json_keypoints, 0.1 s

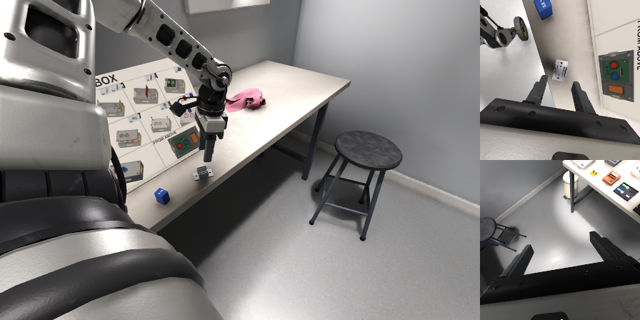R 377 -404 1212, 62 -25 -74, -37 -93 0, 110. L 345 487 907, -20 7 -98, 35 94 0, 48. Base. Head 48 40. Camera 97 63 1279, 51 57 -64, 75 -67 0
{"right": {"points": [302.2, -373.7, 1300.5, 401.2, -343.5, 1211.4, 352.7, -464.1, 1211.7]}, "left": {"points": [368.5, 478.2, 1024.1, 356.6, 518.4, 906.6, 332.9, 454.8, 906.9]}, "base": [0.0, 0.0, 0.000], "head": [0.842, 0.698]}

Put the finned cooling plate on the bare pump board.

{"left": {"points": [367.2, 478.2, 1020.0, 355.2, 518.3, 902.6, 331.5, 454.7, 902.9]}}
